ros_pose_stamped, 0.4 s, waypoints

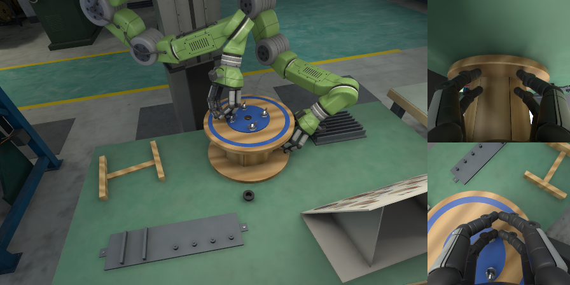R 319 -83 199, 21 -37 -90, -88 -48 -1, 0, tips 19 -7 146, 18 6 146, -18 6 145, -18 -9 146. L 386 116 44, -27 -64 -72, 92 -39 -1, 60, tips 18 38 146, 18 -38 147, -18 -38 147, -18 38 147. Base. Camera 887 -326 660, -68 25 -68, 42 90 -9
right_pose: {position: {x: 0.3194, y: -0.0826, z: 0.1993}, orientation: {x: 0.839, y: -0.499, z: 0.190, w: 0.107}}
right_gripper: {position: 0.0000}
right_thumb: {thumb_x: 0.0187, thumb_y: -0.0066, thumb_z: 0.1461}
right_index: {index_x: 0.0184, index_y: 0.0063, index_z: 0.1462}
right_middle: {middle_x: -0.0184, middle_y: 0.0056, middle_z: 0.1446}
right_ring: {ring_x: -0.0184, ring_y: -0.0087, ring_z: 0.1464}
left_pose: {position: {x: 0.3863, y: 0.1157, z: 0.0442}, orientation: {x: 0.772, y: 0.515, z: -0.313, w: 0.203}}
left_gripper: {position: 0.0601}
left_thumb: {thumb_x: 0.0184, thumb_y: 0.0379, thumb_z: 0.1464}
left_index: {index_x: 0.0184, index_y: -0.0381, index_z: 0.1467}
left_middle: {middle_x: -0.0184, middle_y: -0.0377, middle_z: 0.1465}
left_ring: {ring_x: -0.0184, ring_y: 0.0376, ring_z: 0.1465}
base: {forward: 0.0000, left: 0.0000, turn_left: 0.000}

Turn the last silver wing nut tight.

right_pose: {position: {x: 0.3135, y: -0.0498, z: 0.1991}, orientation: {x: 0.839, y: -0.498, z: 0.189, w: 0.110}}
right_thumb: {thumb_x: 0.0187, thumb_y: -0.0048, thumb_z: 0.1450}
right_index: {index_x: 0.0184, index_y: 0.0033, index_z: 0.1449}
right_middle: {middle_x: -0.0184, middle_y: 0.0050, middle_z: 0.1444}
right_ring: {ring_x: -0.0184, ring_y: -0.0036, ring_z: 0.1440}
left_pose: {position: {x: 0.3843, y: 0.1154, z: 0.0388}, orientation: {x: 0.771, y: 0.515, z: -0.314, w: 0.204}}
left_gripper: {position: 0.0594}
left_thumb: {thumb_x: 0.0193, thumb_y: 0.0380, thumb_z: 0.1469}
left_index: {index_x: 0.0184, index_y: -0.0381, index_z: 0.1473}
